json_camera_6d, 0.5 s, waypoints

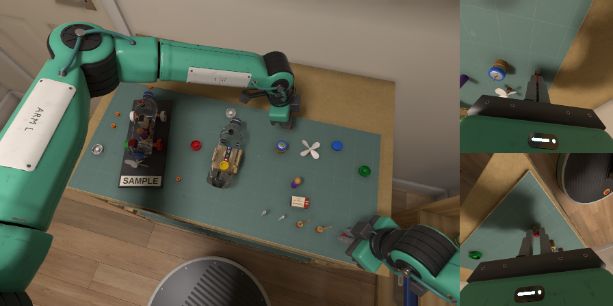R 286 206 629, -17 18 97, -71 66 -25, 13. L 168 -89 745, 32 43 85, 26 -90 35, 2. Base. Camera 700, -3 -38 -93
{"right": {"position": [0.286, 0.206, 0.629], "rotation": [0.687, 0.727, -0.019, -0.707, 0.662, -0.249], "gripper": 0.013}, "left": {"position": [0.168, -0.089, 0.745], "rotation": [-0.911, -0.101, 0.399, 0.255, -0.899, 0.355], "gripper": 0.002}, "base": [0.000, 0.000, 0.000]}

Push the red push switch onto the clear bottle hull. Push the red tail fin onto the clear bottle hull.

{"right": {"position": [0.287, 0.206, 0.629], "rotation": [0.687, 0.726, -0.019, -0.707, 0.662, -0.248], "gripper": 0.000}, "left": {"position": [0.167, -0.095, 0.731], "rotation": [-0.912, -0.098, 0.397, 0.251, -0.900, 0.356], "gripper": 0.000}, "base": [0.000, 0.000, 0.000]}
